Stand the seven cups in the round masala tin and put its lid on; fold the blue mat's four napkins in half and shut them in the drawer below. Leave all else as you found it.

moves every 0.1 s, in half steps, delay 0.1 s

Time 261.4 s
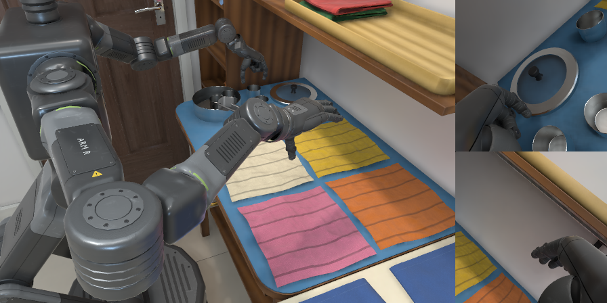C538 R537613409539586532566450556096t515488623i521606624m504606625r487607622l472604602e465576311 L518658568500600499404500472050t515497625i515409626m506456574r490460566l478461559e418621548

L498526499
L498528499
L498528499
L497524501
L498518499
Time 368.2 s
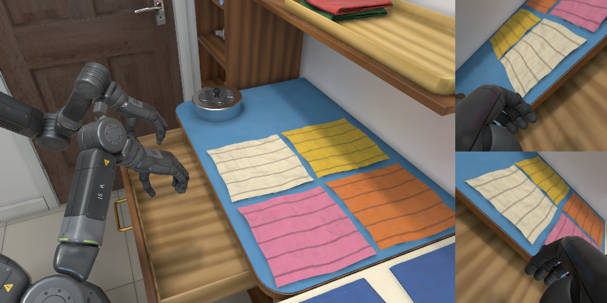C538 R454649408500600500588500547044t515517624i521576626m504577625r488577622l472579609e422637327 L436648457500600500402500479044t515483624i521424625m504424625r488423621l473421609e359652477

B509501500
L499498502 B520501500
B531501499
B539502499
B547503499
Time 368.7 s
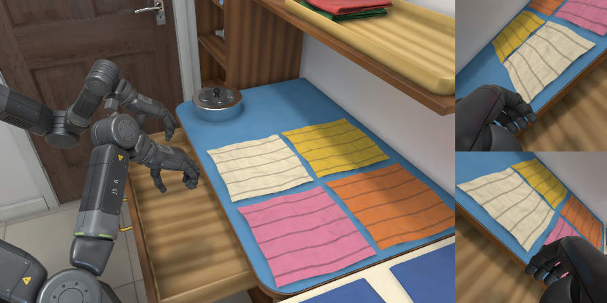C538 R465648412500600500588500547044t515517624i521576626m504577625r488577622l472579609e433637332 L447648462500600500402501479044t515483624i521424625m504424625r488423621l473421609e371652482

B553503499
B557503499
B559503499
B559503499
B559503499
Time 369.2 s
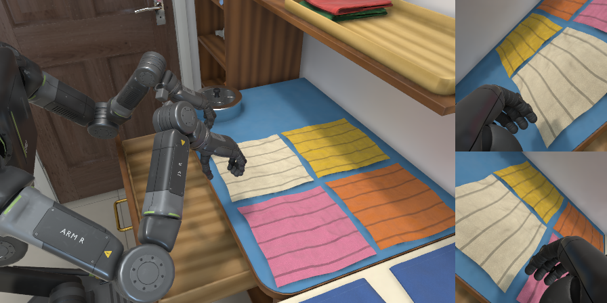C538 R494649424500600500588500547044t515517624i521576626m504577625r488577622l472579609e462637344 L476648474500600500402500480044t515483624i521424625m504424625r488423621l473421609e400652494

B555503499
B551502499
B545502499
B537502499
B527501499
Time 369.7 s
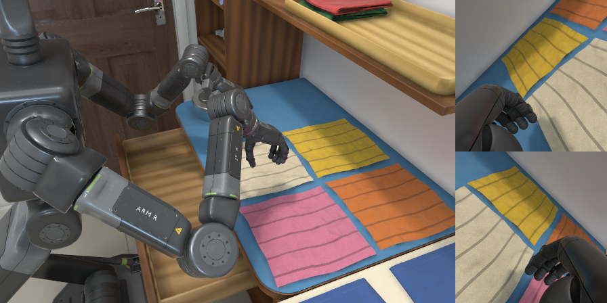C538 R519649434500600500589500546044t515517624i521576626m504577625r488577622l472579609e486637354 L501649484500600500402500480044t515483624i521424625m504424625r488423621l473421609e424652504

B518501500
hold
hold
hold
hold
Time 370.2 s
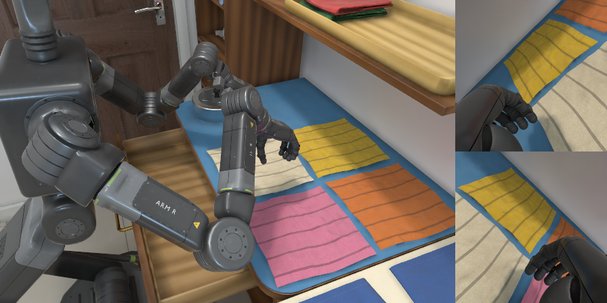C538 R522648436500600500589500546044t515517624i521576626m504577625r488577622l472579609e490637355 L504648485501600500402501480044t515483624i521424625m504424625r488423621l473421609e428652506

hold
hold
hold
hold
R498504499 L498504499
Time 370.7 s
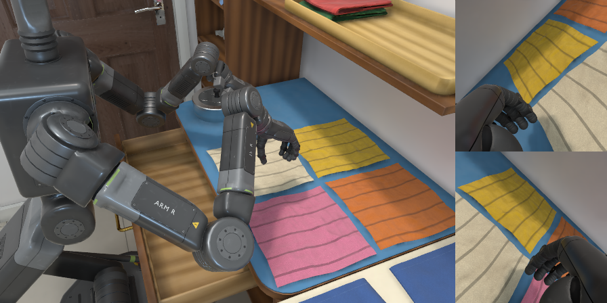C538 R523648436500600500589500547044t515517624i521576626m504577625r488577622l472579609e490637355 L505648485500600500402500480044t515483624i521424625m504424625r488423621l473421609e429652506

R498516499 L500516500
R498530499 L501530503
R497542501500502500500 L501542503500502500500
R499550502 L501550503
R499550502500502500500 L501550503
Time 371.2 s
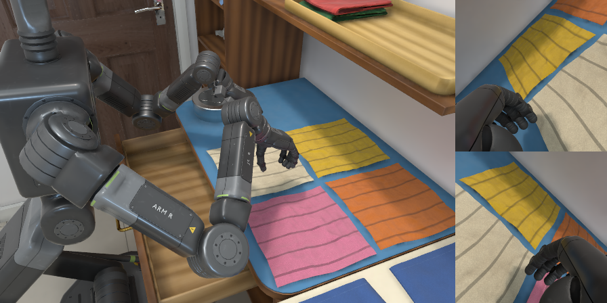C538 R523658436500600500589500546044t515517624i521576626m504577625r488577622l472579609e486641354 L506658486500600500402500481044t515483624i521424625m504424625r488423621l473421609e424656506

R498550499 L502552501
R497548501 L502548501
R499538502 L502540501500502500500
R497528501501502498500 L499530502
R498522499 L499520502
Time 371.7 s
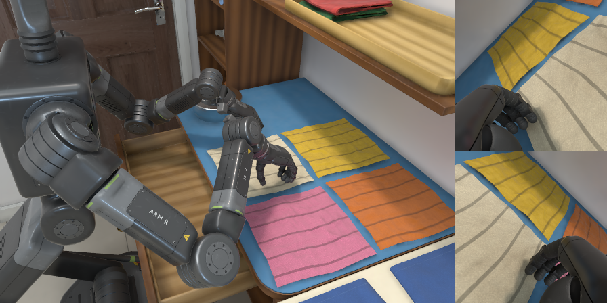C538 R523670436500600500589500545044t515517624i521576626m504577625r488577622l472579609e482645352 L506670486500600500402500482044t515483624i521424625m504424625r488423621l473421609e418659505

R498516499500500500500 L498516499
R500512500 L498512499
R498512499 L498512499
R498508499 L498508499
R498504499 L498504499
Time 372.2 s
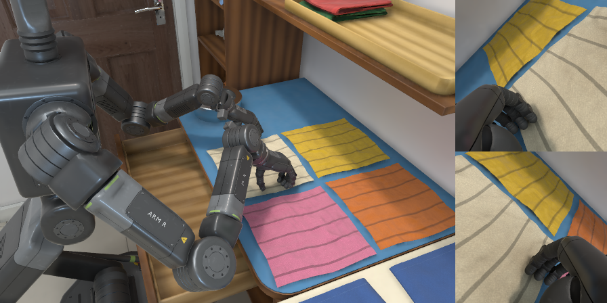C538 R523674436500600500589500545044t515517624i521576626m504577625r488577622l472579609e481646352 L506674486500600500402500482044t515483624i521424625m504424625r488423621l473421609e416660505

hold
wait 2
R498500499 L500500500
hold
R500500500 L498500499
R500500500
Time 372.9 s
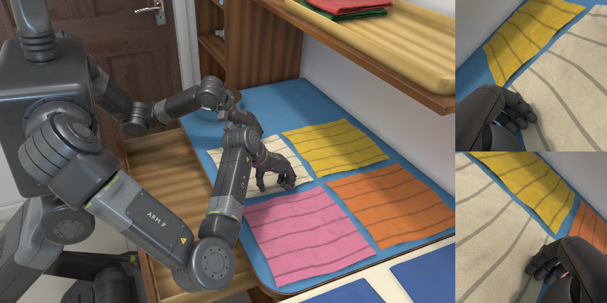C538 R523675436500600500589500545044t515517624i521576626m504577625r488577622l472579609e481646351 L507674486500600500402500482044t515483624i521424625m504424625r488423621l473421609e416660505

L497500501
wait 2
L498500499
R497500501499500502500i500501500 L498502499499500502500
R497502501 L498502499498500504500
R498504499499500502500 L500504500m501500501
hold
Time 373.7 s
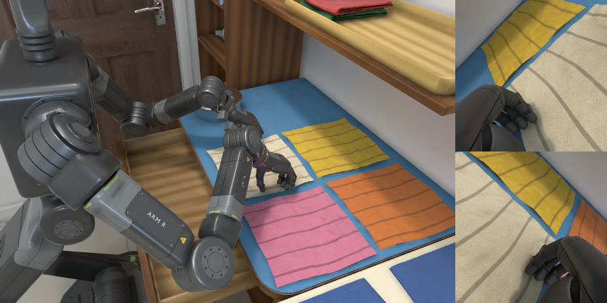C538 R523675436499600500590501545044t515517624i521576625m504576625r488577622l472579609e481646352 L507675486499600500402499482044t515483624i521424625m504424625r488423621l473421609e416660505

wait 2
Rt500503500i500497500m500497500r500497500l500498500 Lt500497500i500502501m500502501r500502500l500502500
Rt500505500i500495500m500495500r500495500l500495500 Lt500495500i500504500m500504500r500504500l500504500
R497502501r500495500 L496504498t500495500i500505500m500505500r500504500l500504500
Rt500505500i500494500m500495500r500495500l500495500 Lt500495500i500506500m500505500r500504500l500504500
Rt500504500i500495500m500495500r500495500l500495500 Lt500496500m500505500r500504500l500505500
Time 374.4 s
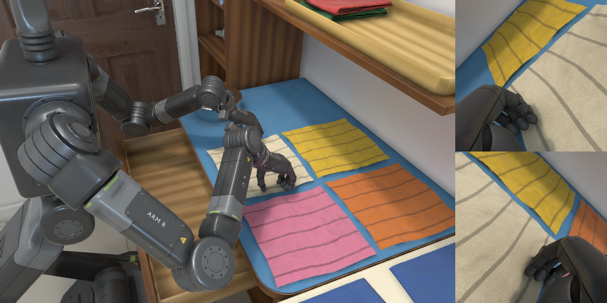C538 R523675437499600500590501545037t515521624i521572625m504575625r488572622l472575609e481646352 L507675486499600500402499482037t515478624i521427626m504426625r488427621l473425609e416660505

R496502498t500504500i500494500m500495500r500495500l500495500 L494504498500500504500t500496500i500506500m500501500r500504500
Rt500505500i500494500m500495500r500495500l500495500 Lt500496500i500508500m500499500r500504500l500505500
Rt500505500i500493500m500494500r500495500l500495500 Lt500496500i500503499r500504500l500505500
Rt500505500i500492500m500494500r500495500l500495500 L496506498499500502500t500496500r500504500l500505500
Rt500505500i500491499m500494500r500495500l500495500 Lt500495500r500504500l500505500
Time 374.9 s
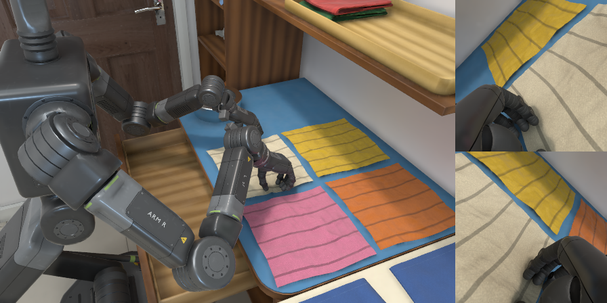C538 R524675437499600500590501545026t515527625i521568627m504568626r488564622l472567609e481646352 L507674486499600500402499482031t515473625i521427626m504427626r488433621l473432609e416660505

Rt500505500i500496499m500494500r500495500l500494500 Lt500496500i500502500r500504500l500505500
Rt500505500m500494500r500495500l500494500 Lt500496500i500501500r500504500l500505500
Rt500505500m500494500r500495500l501494500 Lt500496500r500504500l500505500
Rt500505500i500498499m500494500r500494500l501494500 Lt500496500r500504500l500505500
Rt500505499m500494499r500494500l500494500 Lt500496500r500504500l500505500
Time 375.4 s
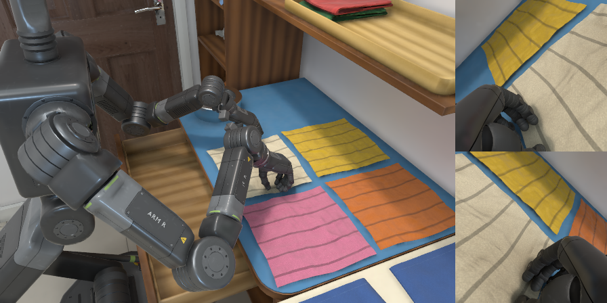C538 R523675437499600500590501545012t515535625i521565626m504559626r488557622l472558609e481646352 L507674486499600500402499481025t515466625i521427626m504427625r488439621l472440609e416660505

Rt500505499m500494499r500494500l500494500 Lt500496500r500504500l500506500
Rt500505500m500494500r500494500l500494500 Lt500496500r500504500l500506500
Rm500495500r500495500 Lt500496500r500504500l500506500
Rt500503500i500499500m500495500 Lt500496500r500504500l500505500
Rt500505500m500495500 Lt499495500r500504500
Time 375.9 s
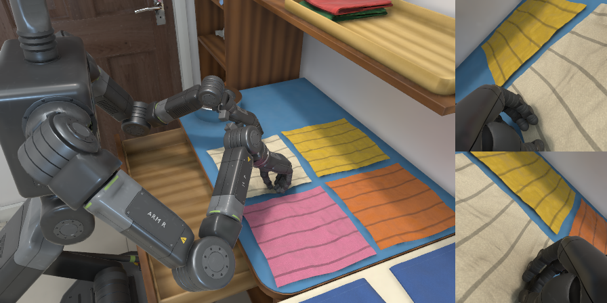C538 R523675437499600500590501545002t515541625i521564625m504551626r487548622l472550610e481646352 L507674486499600500402499481019t516461625i521427626m504427625r488445621l472449610e416660505

Rt499505500 Lt499494500r500504500
Rm500500499 Lr500504500
Rt500502499i500497500m500497499r500502500l500502500 Lt500496500r500504500
Rt501506497i500495499m501495498 Lt501498498i500504499m500502499r500484500l499486500
Rt501511496i500492498m501493498r500500499l500500499 Lt501492497i500508499m500505499r500485500l500482500
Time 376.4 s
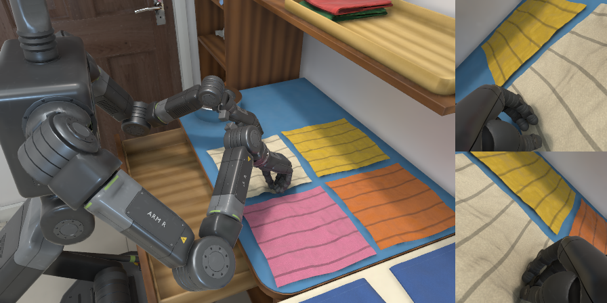C538 R523675437499600500589501545000t515545625i521562626m503550626r488548622l472550609e481646352 L507674486499600500402499481013t515454625i521427626m504427625r488451622l472451610e416660505

Rr500499500l500499500 Lt501491496i499509498m500505499
hold
Li500507499
Ri499496499 L494502499t500499500
Lt499507503i500498501m500503501r500505500l500506500
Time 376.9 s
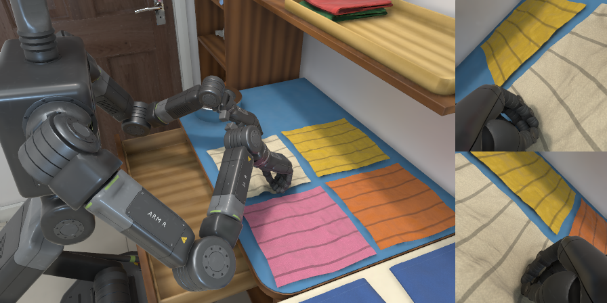C538 R523675437499600500589501545000t516549623i521559625m504547626r488547622l472550609e481646352 L507675486498600500402498481000t516445621i521432625m504431624r488436622l472433610e416660505

hold
Lm500503501r500505500l501506500
Lt500503501i500498500m500505500r500505500l501506500
Lr500505500l500506500
Li500502500m500501500r500496500l500495500
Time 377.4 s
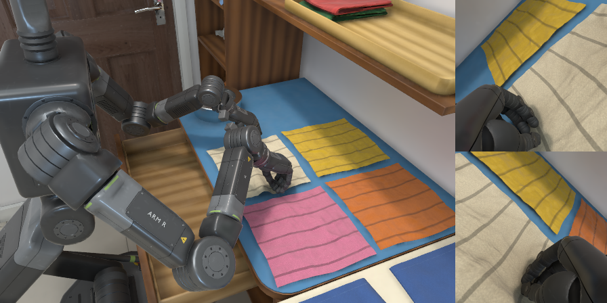C538 R523675437499600500589501545000t516549623i521560625m504547626r488547622l472550609e481646352 L507674486499600500402499482006t515452624i521430625m504433626r488443622l473442610e416660505

Lt501497498i500505499m500501499
Lt500500501i500504500m500501500r500505500l500506499
Li500504500m500501500r500505500l500506499
Lm500500501r500506500l500507499
Li500505500r500506500l501505500
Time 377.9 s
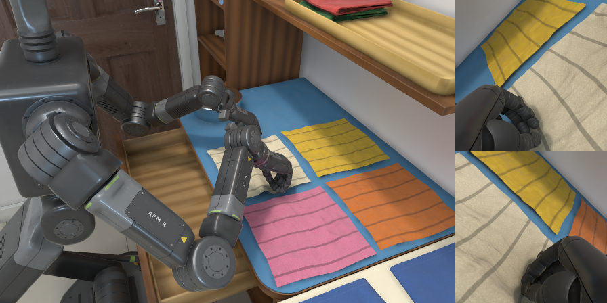C538 R523675437499600500589501545000t516549623i521560625m504547626r488547622l472550609e481646352 L507675486498600500402498482005t515453624i521433625m504434625r488445622l472445609e416660505

L496504498
Li500506500r500506500l500505500
Lt500496499i500503499m500502499r500491499l500493500
Lt500500499m500503500r500497500l500493500
R498498499500500500500 L498498499500500500500t500501500m500506500r500503500l500502500
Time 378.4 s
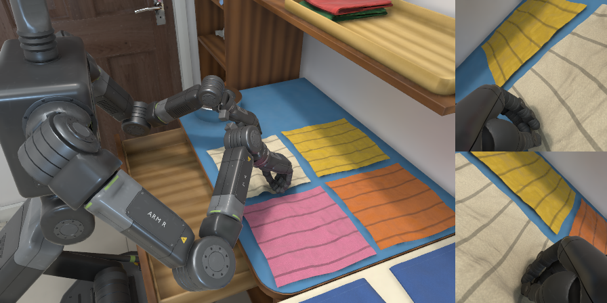C538 R523675437499600500589501545000t516549623i521560625m504547626r488547622l472550609e481646352 L507674486499600500402499481002t515451624i521434626m504435625r487447622l472446609e416660505

Li500502499m500505500r500505500l500505500
Lm500506500r500506499l501506500
Li500499500m500506499l501503500
Li500498501m500505500r500502500
Lm500505500
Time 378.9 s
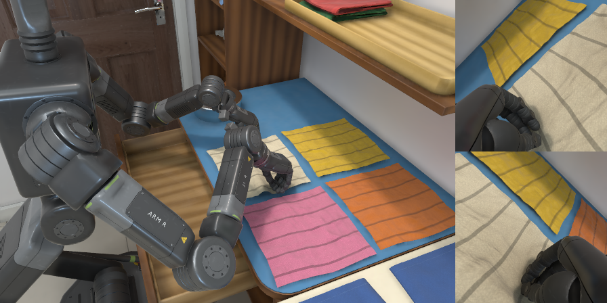C538 R523675436499600499589501545000t516549623i521560625m504547626r488547622l472550609e481646352 L507674486499600500402499481000t515453624i521435625m504443625r487453621l473450610e416660505

R498496499 L498496499i500499500m500505500
R498494499501500498500 L498494499501500498500t500499500m500506500
R497490501 L498490499502500496500m500506500
R496490500501500498500 L498490499m500506499
R496488498502500496500 L496490498500500496500t500494498i500502500m500502498r500494500l500494500
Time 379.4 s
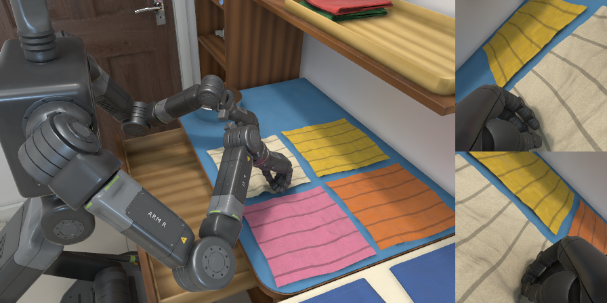C538 R523674437500600500589500545000t516549623i521560625m504546625r488547622l472550609e481646352 L507673486500600500402500481000t515455625i521434625m504449627r487453622l473451609e416660505

R496490498t500506498m500499499r500502500l500501500 L496492498t500495498i500503500
Rt499499499i500499499m500503499r500504500l500503500 L497494501t500498498
R498494499 Lr500499500
R498496499t499499500i500499500
L498498499t500498499m500502499
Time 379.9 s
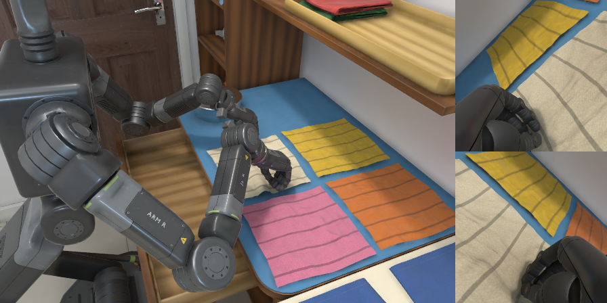C538 R523672436501600500589499545000t516548623i521560625m504549624r488551622l472552609e481646351 L507672486502600500402502481000t516454624i521437625m504449625r487447622l473445609e416660505

Ri500498500 Lt500493497i500503499m501503499
hold
Rt499496501i500501500m500503501r500502500l500503501 Lt500497499i500500499m500500499r500497501l499498500
Rt498481503i500511501m500513502r499516502l497513503 L498498499501502498500t499516503i500489501m500491501r500489502l498488502
Rt498464503i500523501m499531503r500528502l498530501 Lt499533504i500478502m499471503r500470501l498477502
Rt499461500i500525500m500532501r500530500l500530499 L498498499500500500500t499538502i500474501m499461501r500469500l500468499
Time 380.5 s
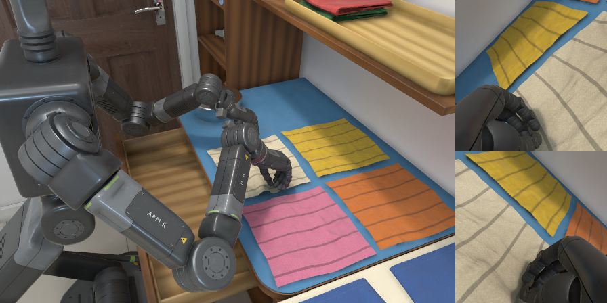C538 R523672436501600500589499545020t515532626i521571626m504562627r487566624l469566612e481646351 L507672486502600501402503482016t516464625i521428626m504439627r487435623l470434612e416660505

Rt500471498i500520499m500522499l503525496 Lt499532499m500471499l501479498
Ri500510499m501515498r501511498l502513497 Li500491499r500488499l502488498
Rt500494499r500508499l501507498 Lr500494499l501494498
Rr500506499
Rm500502500
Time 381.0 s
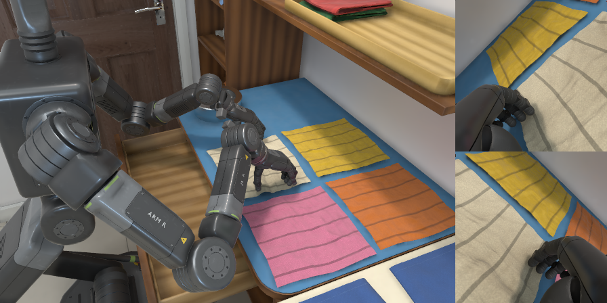C538 R523672436501600500589499545072t515503624i521590625m504590625r488589622l472592608e481646351 L507672486502600500402502482071t515496624i521410625m504410626r487410622l472410609e416660505

Ll500498499
hold
R496498500501500498500 L496498498
hold
R496498500 L496498498
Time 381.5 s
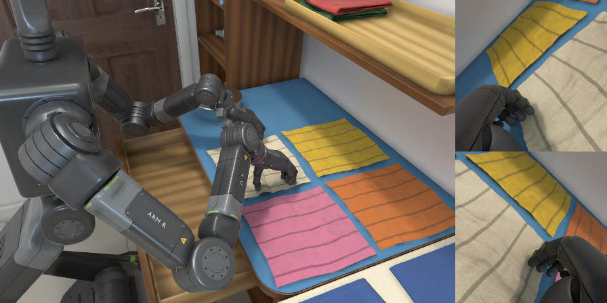C538 R522672436502600501589498545072t515503624i521590625m504590626r487591622l472593608e481646351 L506672486502600500402502482072t514496624i521410625m504410626r487410622l473411609e416660505

L496498498
hold
hold
R496498500
hold
R498498499
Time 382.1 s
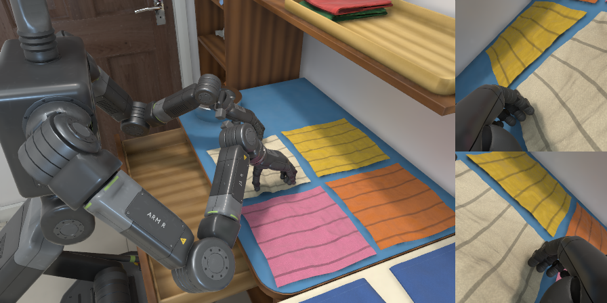C538 R522672437502600501589498545072t515503624i521590625m504590626r487591622l472593608e480646351 L506672486502600500402502482072t514496624i521410625m504410626r487410622l473411609e415660505

L498498499
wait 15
L498498499
R498500499 L498500499
R498504499 L498502499
R496506498 L498506499
R496506500 L496506498
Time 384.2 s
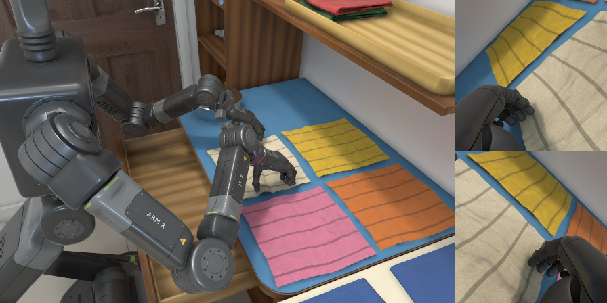C538 R522673436502600501589498545072t515503624i521590625m504590626r487591622l472593608e480647351 L506673486502600500402502482072t514496624i521410625m504410626r487410622l473411609e415660505

R497506501 L496506500
R498506499 L497506501
R498504499 L498506499
R498502499 L498504499
R498502499
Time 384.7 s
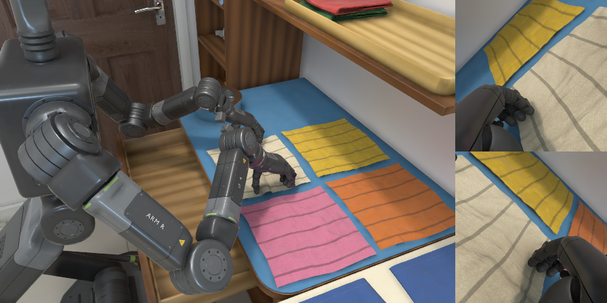C538 R522675436502600501589498545072t515503624i521590625m504590626r487591622l472593608e480647351 L506675486502600500402502482072t514496624i521410625m504410626r487410622l473411609e414661505

Lt501500500
Lt501501500
R497502501500500500500
Lm500500499
Rt501504500i500498500m500497500r500497500l501497501 Lt501497500i500503500m500502499r500502500l499501500
Rt501509500i500492500m500492500r500492500l501492501 Lt501491500i500508500m500508500r500508500l499506500
Rt501513500i500488500m500488500r500488500l500488501 Lt501487500i500512500m500512500r500512500l499509500
Rt501513500i500488500m500488500r500488500l500488500 Lt501487500i500512500m500512500r500512500l500507499
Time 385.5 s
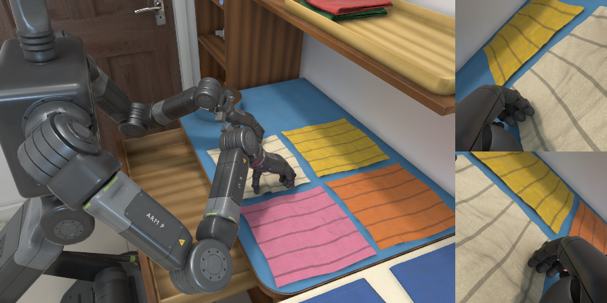C538 R522675436501600501589498545066t515505624i521585626m504586626r487586622l473586610e480647351 L506675486502600500402502482065t514495624i521415625m504414625r487414622l473416610e414661505

Rt500513500i500489500m500488500r500488500l500490500 Lt501487500i500512500m500512500r500511500l500508499
Rt501509500i500496500m500498499r500495500l500496500 Lt501491500i500503500m500501500r500505500l500503500
Rt502525496i500489498m500495498r500496500l500497500 Lt502475496i500510498m500505499r500504500l500504500
Rt504540489i499483495m500492497r500497500l500497500 Lt503461489i499517495m500508497r500504500l500503500
Rt504541487i499481494m500489497r500496500l500496500 Lt504460487i499520495m500512497r500505500l500505500
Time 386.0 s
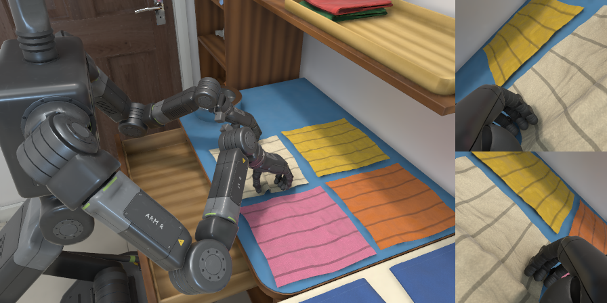C538 R521675436501600501589498545033t515523623i521569625m504574624r487573622l473575609e479647351 L506675486502600500402502482033t515476623i521430624m504426625r487427622l472425609e414661505

Rt499490503i500506502m500501502r500499500l500499500 Lt502478492i500514497m500511498r500507500l500507500
Rt498486506i501506503m500502502r500498500l500498500 Lt500497501i500506500m500507500r500508500l500508500
R496496498t499496503i500499501m500500501r500494500l500494500 Lt499505503i500505500m500503501r500508500l500508500
Rt500510498i500493499m500497500r500493500 Lt499507504i500504500m500502502r500508500l500507500
Rt500506499i500496500m500498500l500495500 Lt499509504i500502500r500506500l500506500
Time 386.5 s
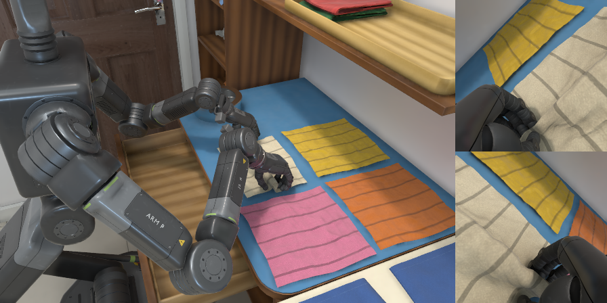C538 R522675436502600501589498545015t516536622i521563624m504569624r487567622l472569609e479647351 L506675486502600500402502482000t517455619i521441624m504439623r487438622l472436609e414661505

Rt500499501m500499500r500496500l500496500 Lt499508503i500500501
Rt499495502i500502501m500499500r500497500 Lt499506502r500503500l500503500
Rt499494502l500497500 L498500499501500498500t499510503i500492502m500495501r500492500l500494500
R498498499501500498500i500502501 Lt500513502i500486501m500488501r501488499l501490500
Rt500496502m500500501r500499500 Lt500513502i500484501m500485501r501490499l501490500
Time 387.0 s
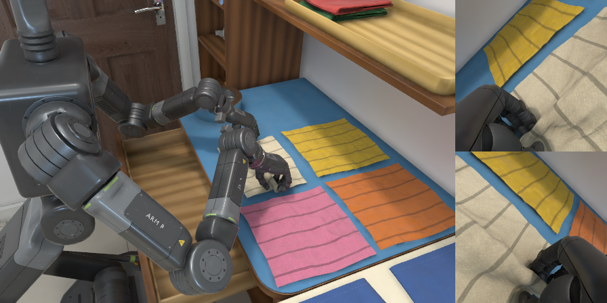C538 R522675436502600501589498545013t515536623i521561624m504567624r488561622l472563609e479647351 L506675486503600501402503482013t515466623i521440625m504438625r487439622l472438610e414661505

Rt500496501 Lt500513501i500487500m500492500r500492500l500491500
Rr500499500l500499500 Lt500512501i500497500m500499500
R498498499t500497501m500499500r500498500 L498498499500500500500t500511501i500502500
Rl500499500 Lt500510501
Lt500508501
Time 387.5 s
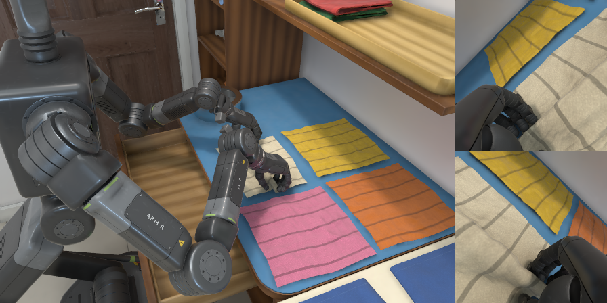C538 R522675436502600501589497545015t515534623i521562625m504567625r488560622l472562609e479647351 L506674486503600501402503482036t515479624i521428625m504428625r487429622l472427610e414661505

Lt500505501
Ri500499500l500499500
Rt499491501i500505500m500501500r500509500l500508500 Lt500503500
Rt499485501i500509500m500505500l500509500 Lt500502500
Rt499483501r500510500l500509500 Lt500501500
Rt500485500r500507500l500507500
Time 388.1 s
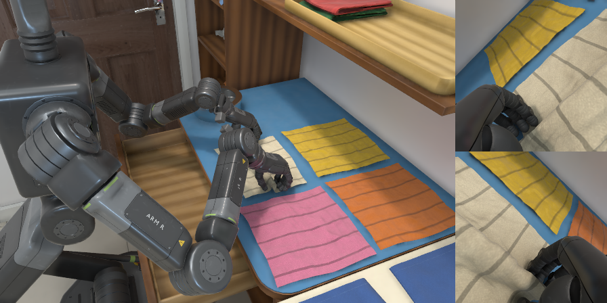C538 R522675436503600501589497545029t515525624i521570625m504570625r488568622l472570609e479647351 L506674486503600501402503482037t515481624i521429625m504429625r487429622l472427610e414661505

Rt500488500r500504500 Lt500500501
hold
Lt500499500
Rt500497501
Rt500503501i500496500m500495500r500495500l501495500 Lt500493499i500505500m500505500r500505500l500504500
Rt500505500
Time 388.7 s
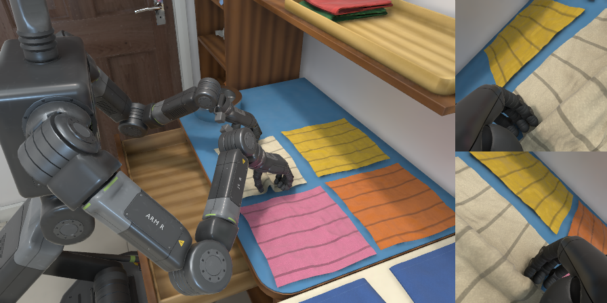C538 R522675436502600501589497545038t515518624i521571625m504570625r487571622l472573610e479647351 L506674485503600501402503482035t515480625i521430625m504430625r487429622l472427610e414661505

R498502499501500498500t500506500i500496500m500495500r500495500 L497502501501500498500i500505500m500505500r500505500l500504500
R500502500502500496500t501506500i500495500m500495500r500495500l500495500 Lt500495500i500505500m500505500r500505500l500505500
Rt501506500m500495500r500495500l500495500 L499504502501500498500t500495500i500505500m500505500r500505500l500506500
R502504501t501503500i500495500m500495500r500495500l500495500 L499504502t500495500i500505500m500505500r500506500l500506500
R502504501501500498500t501502500i500495500m500495500r500495500l500494500 Lt500493500i500505500m500505500r500506500l500506500
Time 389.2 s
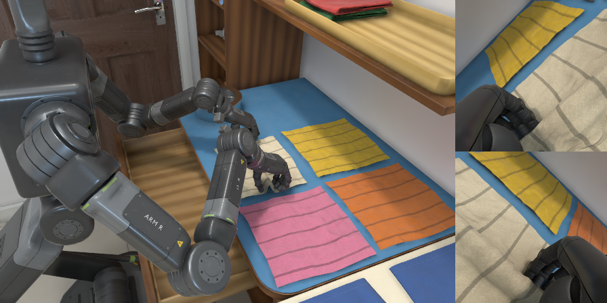C538 R521674436504600502589496545028t514520625i521563625m504562625r487562622l473565610e479648350 L505674485504600501402504482022t515475625i521438626m504438625r487438622l472436610e413661505

Ri500495500m500495500r500495500l500494500 Lt500493500i500505500m500505500r500506500l500506500
Ri500495500m500495500r500495500l500494500 Lt500492499i500506500m500505500r500506500l500506500
Ri500495500m500495500r500495500l500494500 Lt500490499i500506500m500505500r500506500l500506500
Ri500495500m500495500r500495500l500494500 Lt500489499i500506500m500505500r500506500l500506499
Ri500495500m500495500r500495500l500494500 Li500506500m500506500r500506500l500506499
